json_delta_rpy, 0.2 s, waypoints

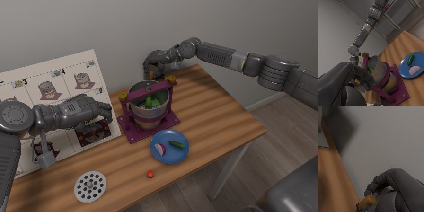R 718 -35 62, 20 16 -97, 74 62 26, 14, tips 15 32 124, 24 61 125, 6 61 124, -10 40 62, -21 40 56. L 468 260 180, 22 -34 -91, -5 93 -36, 30, tips 15 -25 124, 24 -70 126, 7 -70 125, -10 -40 66, -21 -39 60. Base. Camera 73 301 666, 57 -34 -75, -48 -87 2

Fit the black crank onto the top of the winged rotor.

{"right": {"position": {"x": -8.2, "y": 7.7, "z": 21.7}, "rotation": {"roll": -0.1, "pitch": 0.1, "yaw": -1.5}, "grip": 0.00, "thumb": {"thumb_x": 1.0, "thumb_y": 12.0, "thumb_z": -3.0}, "index": {"index_x": -1.0, "index_y": -5.8, "index_z": -1.9}, "middle": {"middle_x": -0.7, "middle_y": -4.8, "middle_z": -1.9}, "ring": {"ring_x": 0.0, "ring_y": 0.0, "ring_z": -3.0}, "little": {"little_x": -0.1, "little_y": -0.3, "little_z": -1.4}}, "left": {"position": {"x": -40.9, "y": -28.1, "z": -28.0}, "rotation": {"roll": 6.6, "pitch": 3.6, "yaw": -4.8}, "grip": 0.32, "thumb": {"thumb_x": 0.1, "thumb_y": 0.9, "thumb_z": 0.0}, "index": {"index_x": 0.1, "index_y": -0.1, "index_z": 0.0}, "middle": {"middle_x": 0.0, "middle_y": 0.0, "middle_z": 0.1}, "ring": {"ring_x": -0.1, "ring_y": -0.1, "ring_z": 0.5}, "little": {"little_x": 0.3, "little_y": 0.0, "little_z": -0.1}}}
